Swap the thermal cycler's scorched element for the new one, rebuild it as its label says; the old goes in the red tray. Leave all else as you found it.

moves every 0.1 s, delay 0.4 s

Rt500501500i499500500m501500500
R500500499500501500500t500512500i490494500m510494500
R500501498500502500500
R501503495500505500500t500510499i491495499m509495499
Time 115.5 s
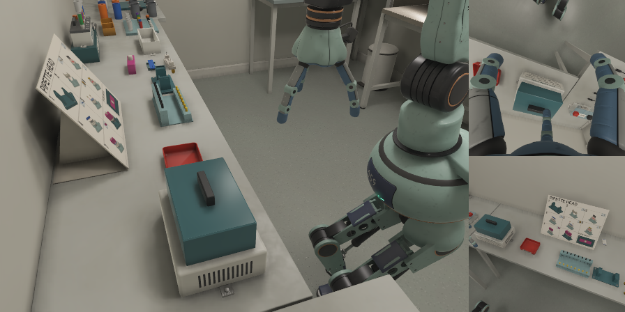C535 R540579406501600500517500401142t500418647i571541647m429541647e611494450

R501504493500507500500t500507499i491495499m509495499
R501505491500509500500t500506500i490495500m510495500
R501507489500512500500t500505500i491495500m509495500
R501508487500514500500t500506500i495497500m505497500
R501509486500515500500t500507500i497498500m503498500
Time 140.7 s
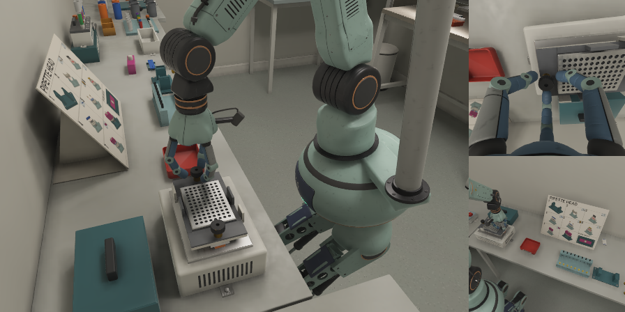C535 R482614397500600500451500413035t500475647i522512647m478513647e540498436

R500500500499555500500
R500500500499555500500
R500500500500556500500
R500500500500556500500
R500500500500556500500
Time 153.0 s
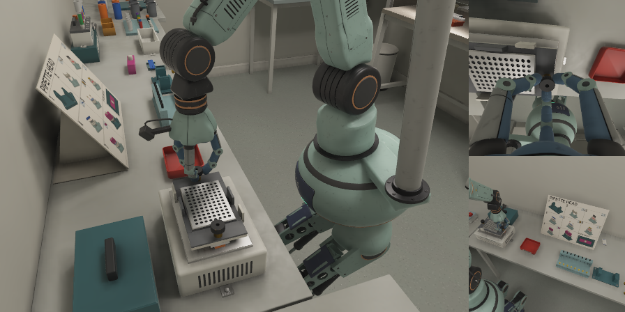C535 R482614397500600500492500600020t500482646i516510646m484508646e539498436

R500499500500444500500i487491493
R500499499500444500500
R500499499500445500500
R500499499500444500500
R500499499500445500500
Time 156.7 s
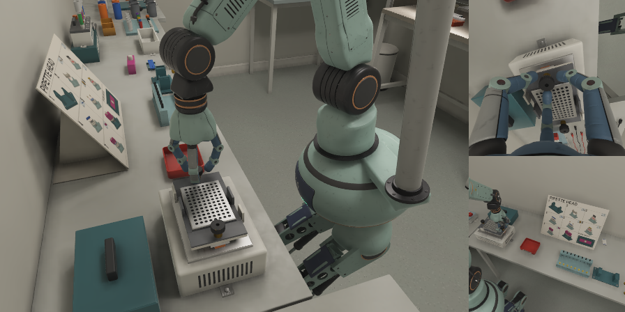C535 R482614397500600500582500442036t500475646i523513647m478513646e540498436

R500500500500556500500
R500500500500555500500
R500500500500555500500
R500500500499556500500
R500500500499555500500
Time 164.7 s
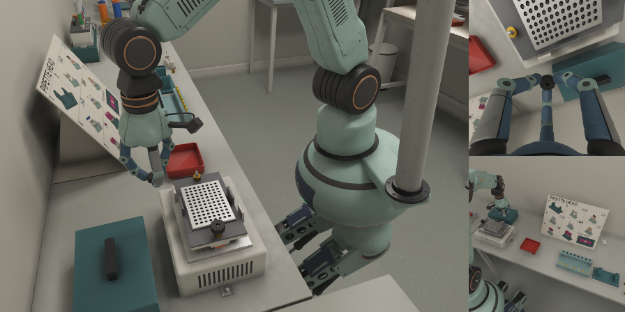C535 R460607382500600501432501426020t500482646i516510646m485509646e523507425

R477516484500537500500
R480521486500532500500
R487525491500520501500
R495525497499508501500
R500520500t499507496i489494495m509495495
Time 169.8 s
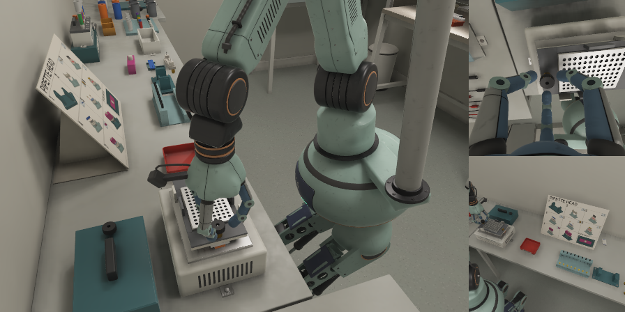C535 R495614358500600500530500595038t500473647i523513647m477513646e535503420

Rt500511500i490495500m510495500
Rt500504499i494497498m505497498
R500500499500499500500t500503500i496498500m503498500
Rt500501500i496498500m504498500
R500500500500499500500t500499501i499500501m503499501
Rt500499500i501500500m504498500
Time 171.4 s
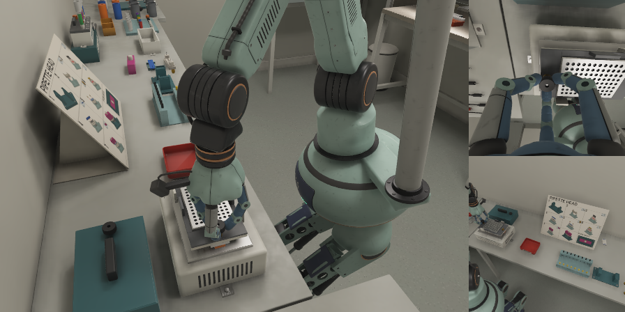C535 R495615359500600500509500600020t500482646i516509646m484509646e535503420

R500500500500472500500
R500500500501465500500
R500500499501456500500
R500500499500448500500
R500500500500445500500t500512495i483490491m516492491
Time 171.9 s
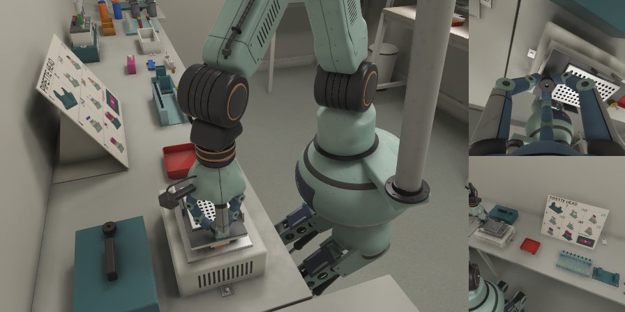C535 R495615359500600500469500595020t500482646i516509646m484509646e535503420

R500500500500444500500t500513494i481489489m519491489
R500500500501445500500t500515493i479488488m520490488
R500499500501445500500
R500499500500444500500i480488487
R500500500500444500500
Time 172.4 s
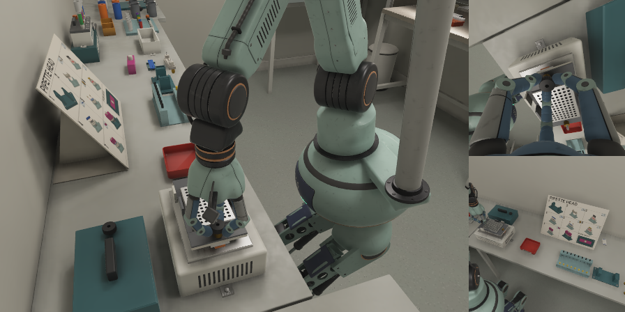C535 R495615359500600500406500534020t500482646i515510646m484509646e535503420

R500500500500444500500
R500499500501445500500
R500499500501445500500
R500500500500445500500
R500500500500445500500
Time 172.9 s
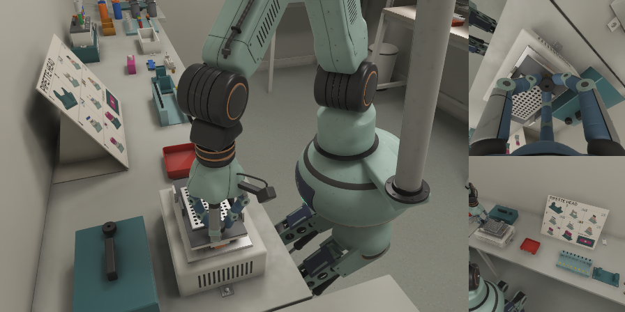C535 R495615359500600500423500436020t500482646i515510646m484509646e535503420

R500499500500445500500
R500499499500444500500
R500499500500444501500
R500499500500445501500
R500499499501445500500
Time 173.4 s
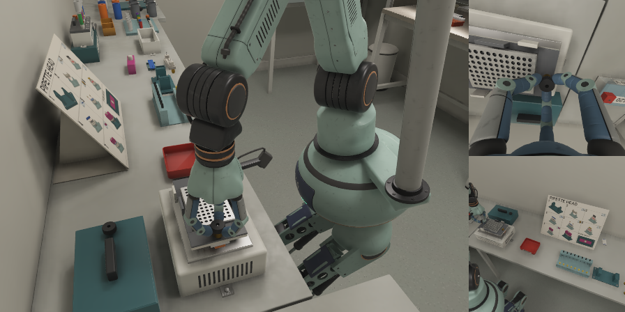C535 R495614359500600500517500401020t500482646i515510646m484509646e535504420

R500499500501444500500
R500500500500445500500
R500499500500444500500
R500499500500445500500
R500500500500450500500
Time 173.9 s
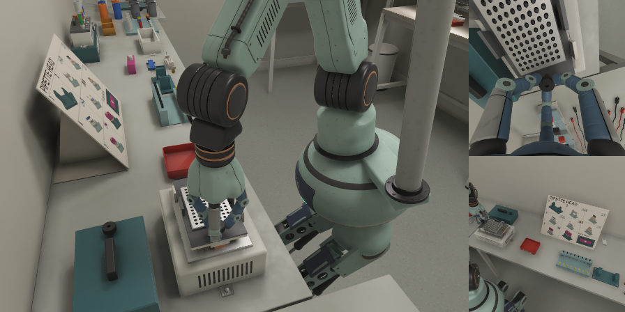C535 R495614359500600500594500465020t500482646i515509646m484508646e535504420

R500499500500458500500t500515492m521491488
R500499500500475500500
R500500500500491500500t499512494i483489490m518493491
Rt499510495i486491492m514494493
hold
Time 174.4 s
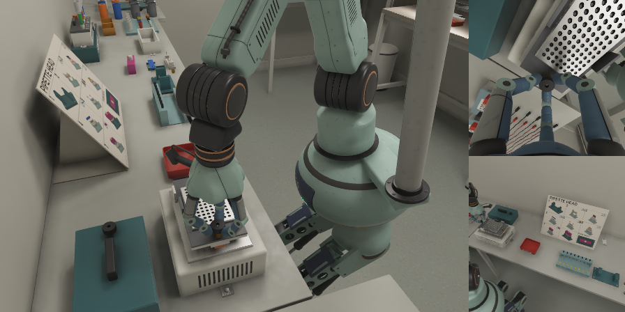C535 R495614359500600500581500559020t500482646i515509646m484509646e535504420

Rt500508497i489494495m511495495
R500499500500501500500t500503499i496498499m504498499
R500499500500503500500t500499500i501500500m499500500
R500500500500512500500t500497500i502501500m497501500
R500500500500524500500t500495499i504502499m496502499
R500500500500538500500t500494500i505504500m495503500
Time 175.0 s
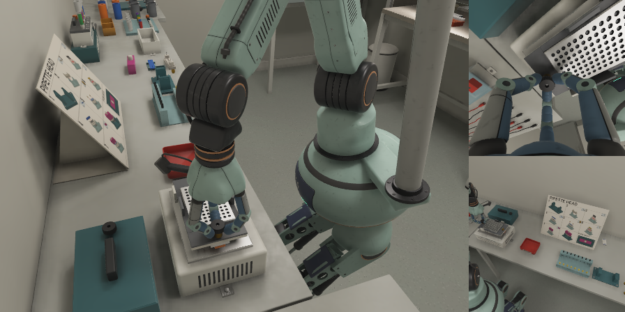C535 R495614359500600500571500570020t500482646i516509646m484509646e535504420

R500500500500550500500i504503500
R500500500500555500500t500498501
R500500500500555500500
R500500500500556500500
R500500500499555500500
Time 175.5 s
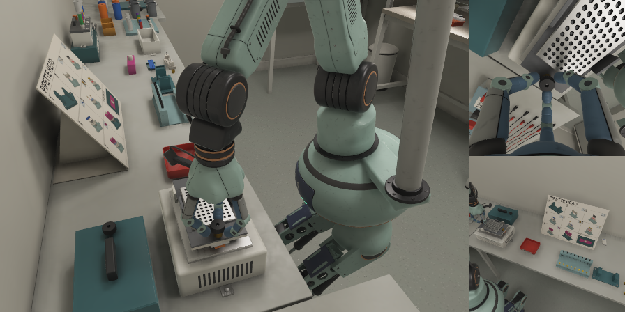C535 R495614359500600500595500531032t500475646i521512646m479512646e535504420

R500500500499556500500
R500500500500556500500
R500500500500555500500
R500500500500555500500
R500500500500555500500
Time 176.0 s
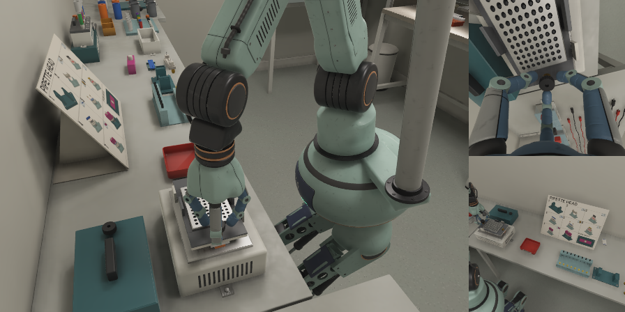C535 R495614359500600500582500442035t500474647i522513646m478513646e535503420

R500500500499556500500
R500500500499556500500
R500500500500556500500
R500500500500556499500
R500500500499555500500
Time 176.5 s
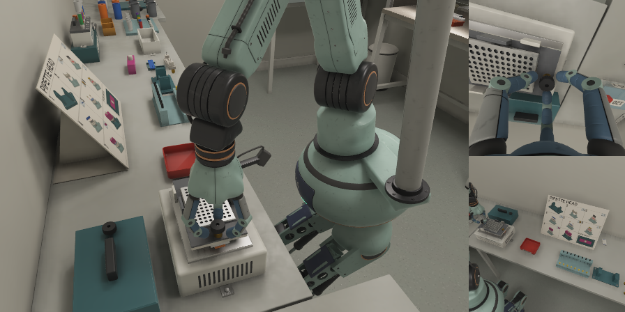C535 R495614359500600500480500402035t500474647i522513646m478513646e535503420

R500500500499556500500
R500500500500556500500
R500500500500556500500
R500500500500555500500
R500500500499556500500
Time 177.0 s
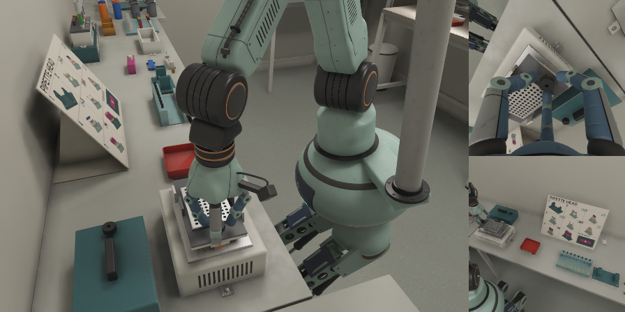C535 R495614359500600500405500468035t500474647i522513646m478513646e535503420

R500500500499555500500
R500500500500556500500
R500500500500555500500
R500500500500556500500
R500500500500553500500
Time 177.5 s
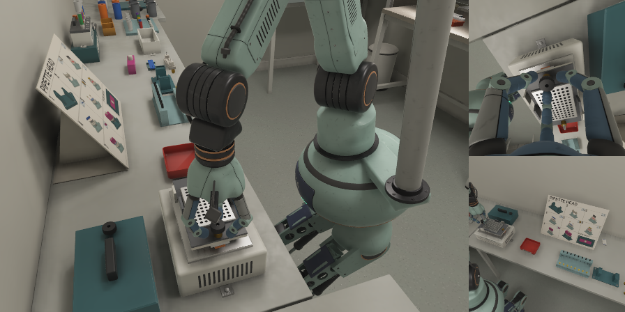C535 R495614359500600500425500567035t500474647i522513646m478513646e535503420

R500500500500540500500
R500500500500524500500
R500500500500511500500
hold
hold
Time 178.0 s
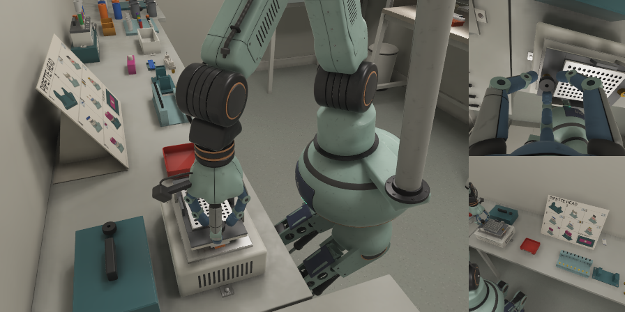C535 R495614359500600500516500599035t500474647i522513646m478513646e535504420

R501500500t500505500i495497500m505497500
Ri492495500m508495500
R501500500500499500500t500505500i496497500m504498500
R500500500t500505500i496497500m504497500
R500500500500498500500t500503500i499499500m501499500
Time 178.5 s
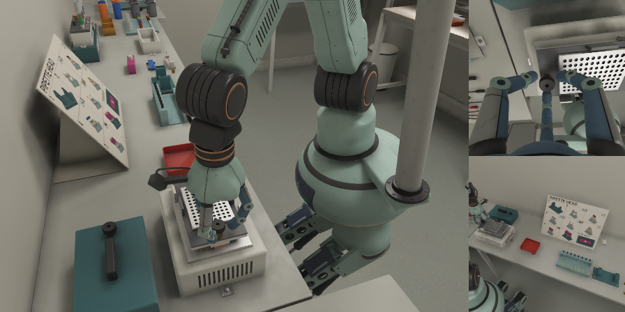C535 R495614359500600500530500595033t500476647i521513646m479512646e535504420

R500500500500498500500t500503498i494497497m505497497
R500500500500495500500t500506497i490494495m509495495
R500500500500489500500t500508496i488493494m511494495
R500500500500480500500i490493495
R500500500500470500500t500507497m510496496
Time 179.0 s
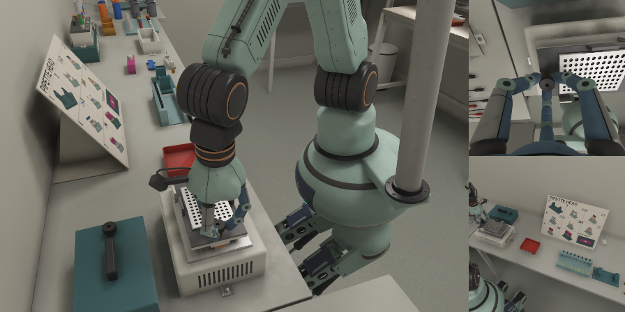C535 R495614359500600500528500596023t500481647i517510647m484509647e535503420

R500500500500459500500
R500500500500449500500
R500500500500445500500i489493494m510495495
R500500499500445500500t500509496i488492493m512494494
R500499499500445500500t500510495i486491492m513493493
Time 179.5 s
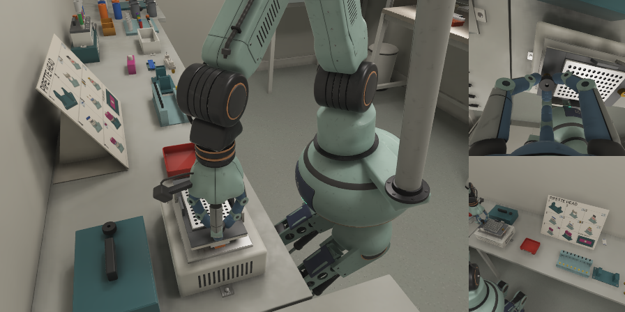C535 R495614359500600500482500598021t500481646i516510646m485509646e535503420

R500499499500444500500m514493492
R500500499500444500500i486490492
R501499500500444500500m515493492
R501499500500445500500
R501499499500445500500
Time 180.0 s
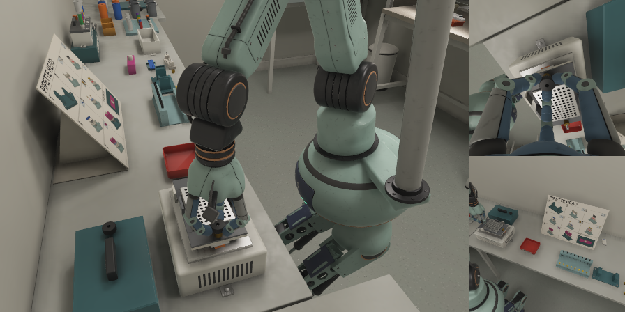C535 R495614359500600500406500534020t500482646i516510646m485509646e535503420

R501499499501445500500
R501499500501443500500
R501499500500444500500
R501499500500444500500
R501499500501445500500
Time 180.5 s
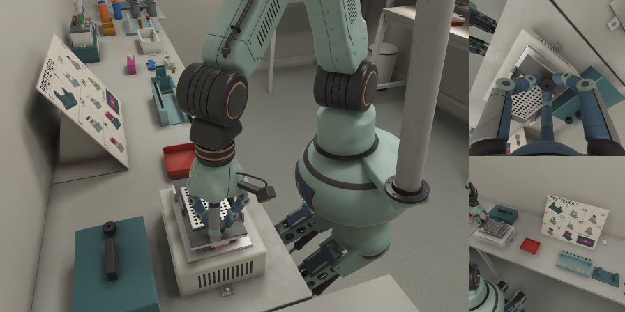C535 R495614359500600500424500435020t500482646i516510646m485509646e535503420

R501499500501445500500
R501499500500445500500
R501499500500444500500
R501499500501444500500
R501499500501444500500
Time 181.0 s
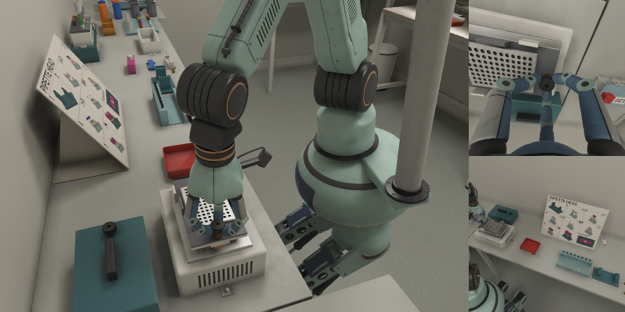C535 R495614358500600500517500402020t500481646i516509646m485509646e535503420

R501499501500445500500
R500499501500444500500
R500499501500444500500
R500499500500445500500
R500499500500445501500
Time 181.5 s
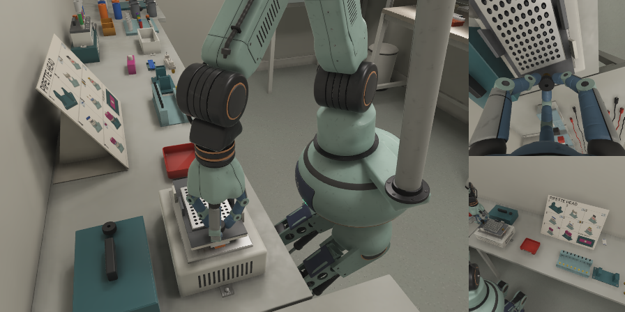C535 R495614358500600500594500466020t500481646i516509646m485508646e535503420

R500499500500449501500
R500499500500468500500
hold
Rt500508497i488493494m512495494
R500499500500500500500t500507497i491494495m510496495
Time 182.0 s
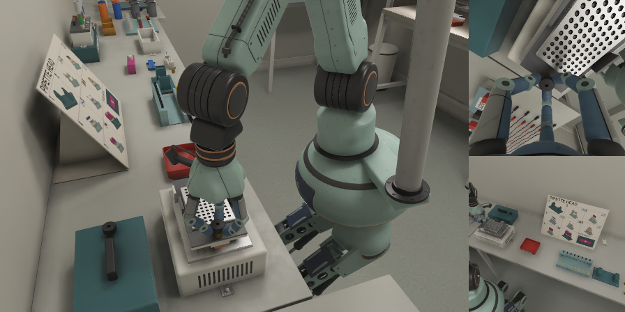C535 R495614359500600500579500562020t500481646i516509646m485508646e535503420

hold
Rt500505498i493495497m507497497
Rt500502499i497498499m503499499
R500499500500503500500t500499500i501500500m499500500
R500500500500513500500t500497500i502501500m497501500
R500500500500524500500t500495500i504502500m496502500
R500500500500538500500t500495500i505504500m494504500
R500500500500549500500i504503500m495503500
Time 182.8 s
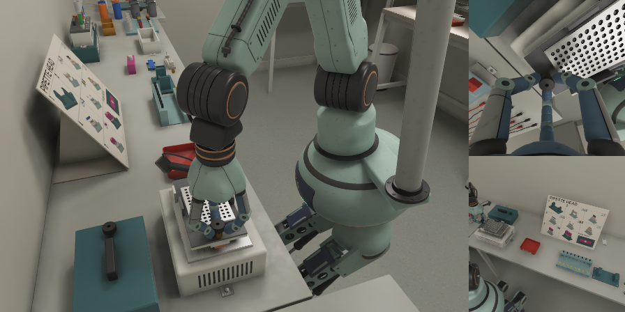C535 R495614359500600500573500569023t500480646i517509647m484509646e535503420

R500500500500554500500
R500500500500555500500
R500500500500556500500
R500500500500556500500
R500500500500556500500
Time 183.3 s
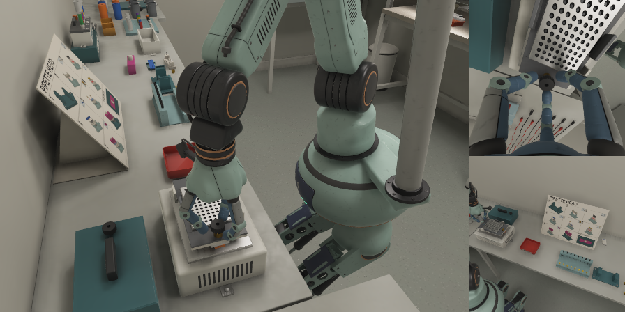C535 R495614359500600500600500501035t500474646i522513647m478513646e535503420

R500500500499555500500
R500500500499555500500
R500500500500555500500
R500500500500555500500
R500500500500555500500
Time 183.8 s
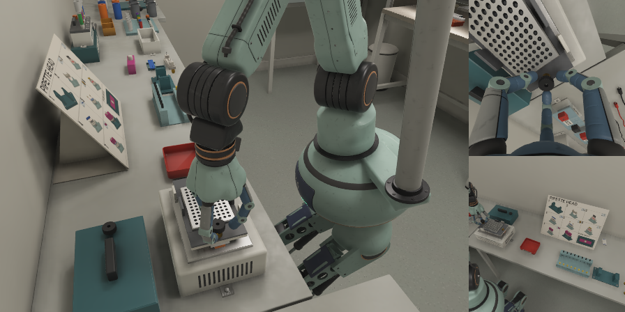C535 R495614358500600500550500414036t500474646i523513647m477513646e535503420

R500500500499556500500
R500500500499556500500
R500500500500556500500
R500500500500556499500
R500500500499555500500
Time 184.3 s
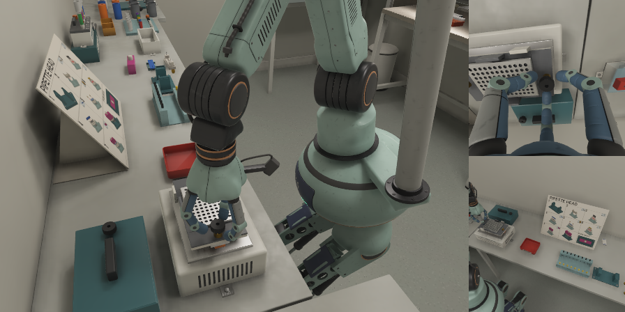C535 R495614358500600500451500413036t500474646i523513647m477513646e535503420

R500500501499556500500
R500500500500556500500
R500500500500555500500
R500500500500556500500
R500500500499556500500
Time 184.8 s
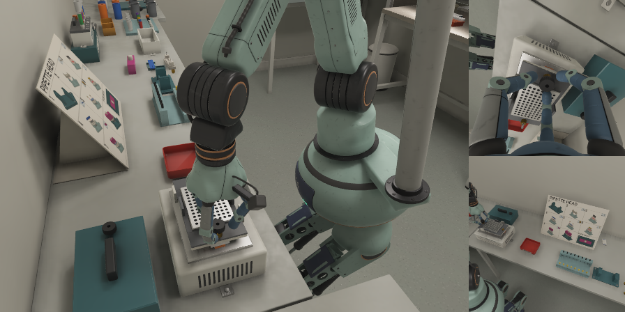C535 R495614359500600500401500489036t500474646i523513647m477513646e535503420

R500500500499555500500
R500500500500555500500
R500500500500556500500
R500500500500553500500
R500500500500540500500
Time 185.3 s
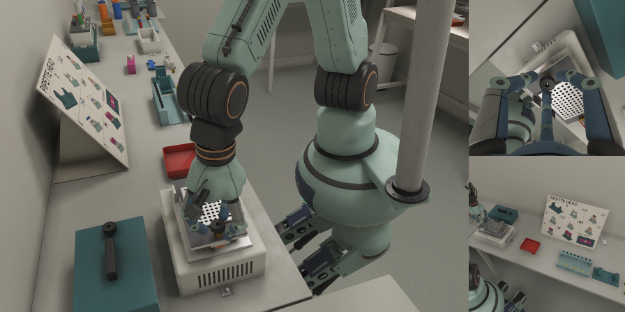C535 R495614359500600500440500580036t500474646i523513647m477513646e535503420

R500500500500524500500
R500500500500511500500
R500500500500504500500
hold
hold
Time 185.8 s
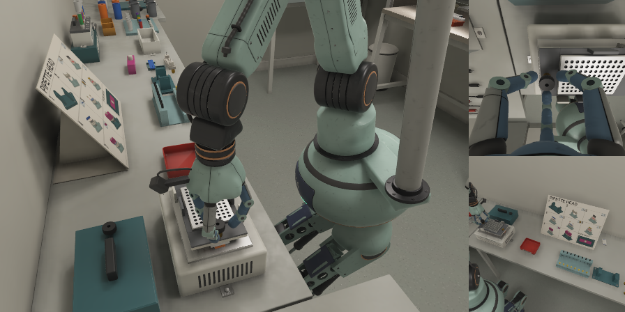C535 R495614359500600500527500596036t500474646i523513647m477513646e535503420

R500500500500499500500t500505501i495498500m504498501
Rt500510501m509495501
R500500499500499500500t500505500i495497500m504498500
R500500499500498500500t500505500i495497500m506497500
Rt500501499i495497500m503498499
R500500501500498500500t500506498i495497497m506496497
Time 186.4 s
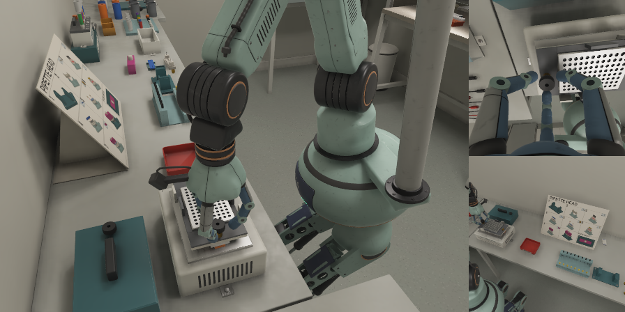C535 R495614359500600500530500595034t500475646i522513647m478513647e535503420

R500500500500495500500t500509496i491494494m511494494
R500500500500489500500t500512495i488493493m514493493
R500500500500480500500t500510496i491494495m511495495
R500500500500470500500t500509496
R500499500500459500500
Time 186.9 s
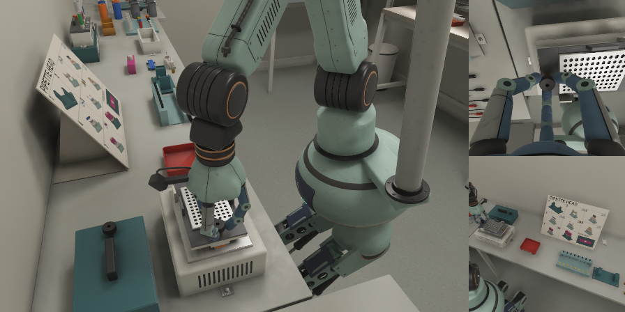C535 R495614359500600500528500596022t500481647i517510647m484509647e535503420

R500499500500450500500
R500500500500446500500i490493495m511493494
R499500500500444500500t500510495i489492494m513492493
R499499500500445500500t500511495i487491493m515492492
R500499500500444500500t500512494m516492491
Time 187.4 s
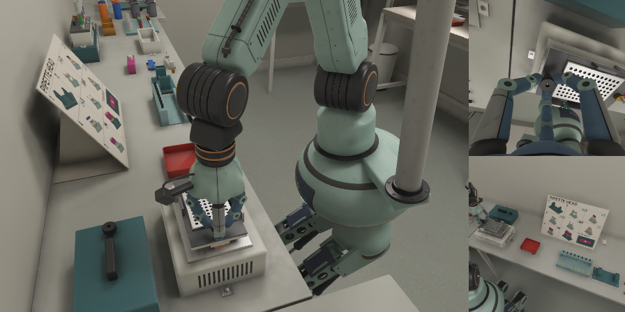C535 R495614358500600500472500596021t500483647i516510646m485509647e535503420

R500499500500443500500
R500499499500444500500
R500499499500445501500
R500499499500444501500
R500499499500445500500
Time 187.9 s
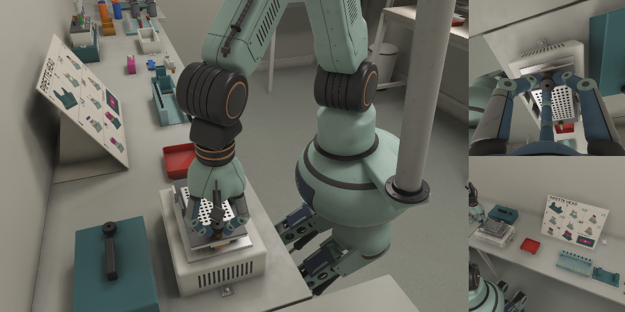C535 R495614359500600500406500534020t500483646i516510646m485509647e535503420

R500499499501445500500
R500499499501445500500
R500499499500444500500
R500499499500445500500
R501499499500443500500
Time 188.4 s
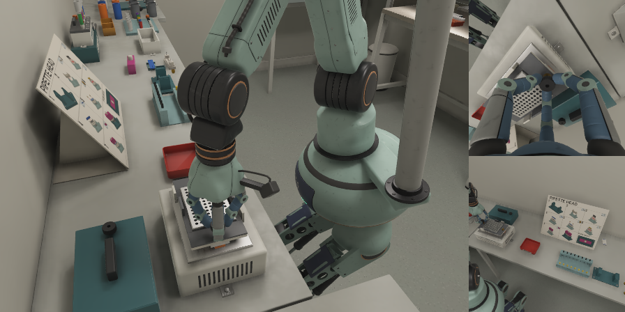C535 R495614359500600500430500428020t500483646i516510646m485509647e535503420

R501499499500444500500
R501499500501445500500
R501499500501445500500
R501499500500444500500
R501499500500445500500
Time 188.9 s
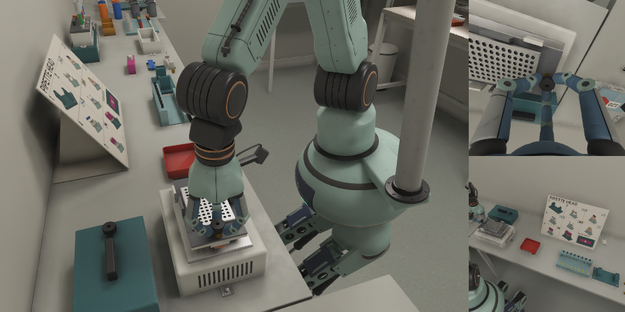C535 R495614359500600500528500404020t500482646i516509646m485508646e535503420

R501499500500444500500
R501499500500444500500
R501499500500444500500
R501499500500445500500
R500499500500449500500
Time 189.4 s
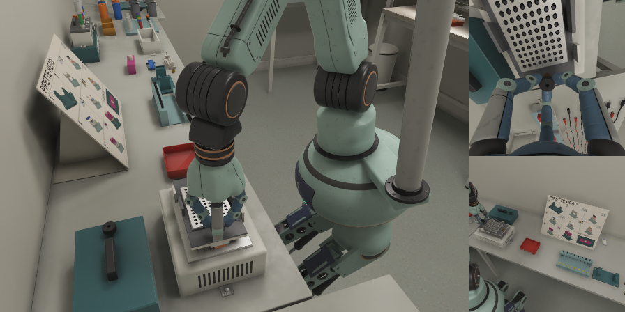C535 R495614358500600500597500476020t500482646i516509646m485508646e535503420

R500499500500468501500
hold
Rt500510496i489492494m513493494
Rt500508497i492493496m510494495
hold
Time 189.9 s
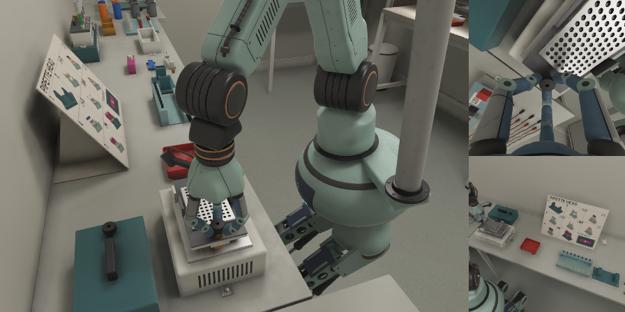C535 R495614358500600500574500567020t500483646i516510646m485509646e535503420

Rt500509496i491494495
Rt500505498i495497498m505497498
Rt500501500i499500500m501500500
R500499501500507500500t500498500i502501500m498501500
R500500501500518500500t500496500i503502500m497502500
R500500500500531500500t500493499i506503499m494503499
R500500500500545499500i504502500
R500500500500553499500m496502500
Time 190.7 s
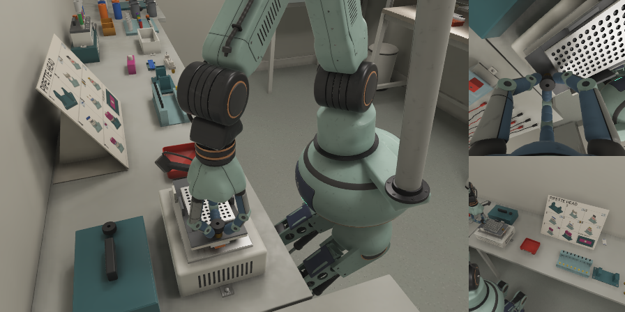C535 R495614358500600499573501569023t500481647i518510647m484510647e535503420

R500500500500555500500t500499500
R500500500500555500500
R500500500500556500500
R500500500500556500500
R501500500500555500500
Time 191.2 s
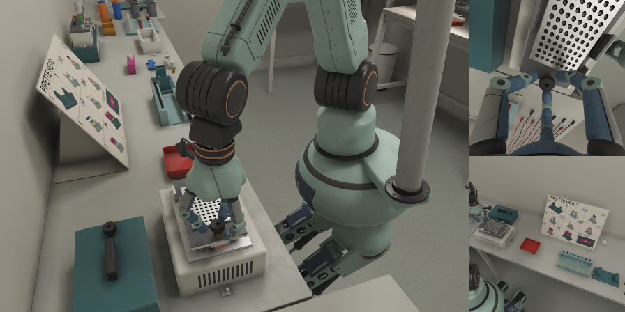C535 R495614359500600500599500510035t500474646i522513646m478513646e535503420

R500500500499555500500
R500500500499555500500
R500500500500556500500
R500500500500555500500
R500500500500555500500
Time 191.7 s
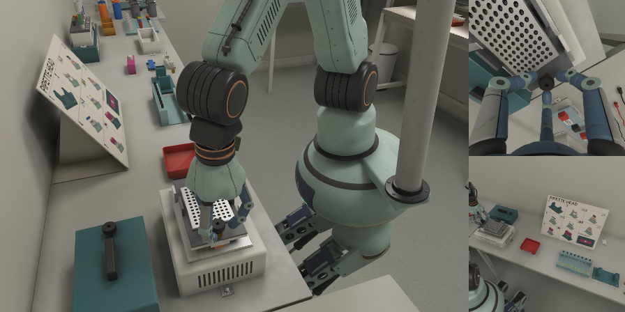C535 R495614359500600500551500414036t500474646i522513647m478513647e535503420

R500500500499556500500
R500500500499556500500
R500500500500556500500
R500500500500555500500
R500500500499555500500
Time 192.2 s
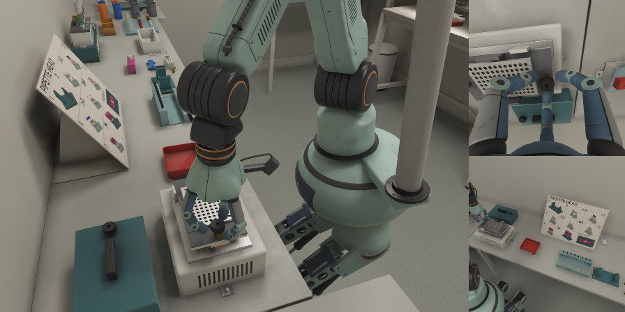C535 R495614359500600500451500413036t500474646i522513647m478513647e535503420

R500500500499556500500
R500500500499556500500
R500500500500555500500
R500500500500555500500
R500500500499556500500
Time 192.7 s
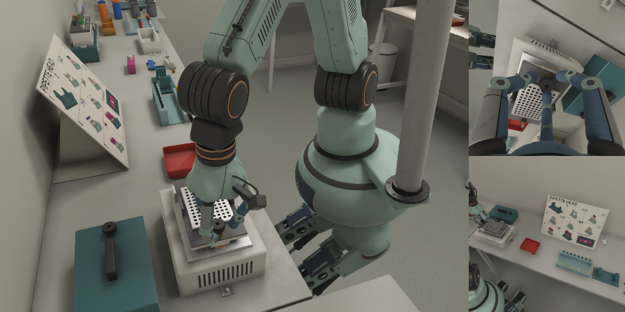C535 R495614359500600500400500499036t500474646i522513647m478513647e535503420

R500500500499555500500
R500500500500555500500
R500500500500555500500
R500500500500546500500
R500500500500532500500
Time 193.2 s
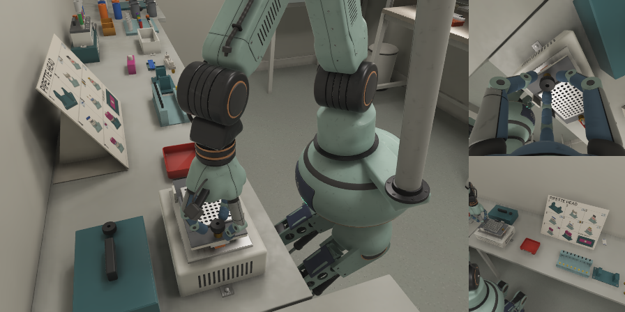C535 R495614359500600500450500587036t500474646i522513647m478513647e535503420

R500500500500518500500
hold
hold
hold
R500499500t500510500i496498500m504498500
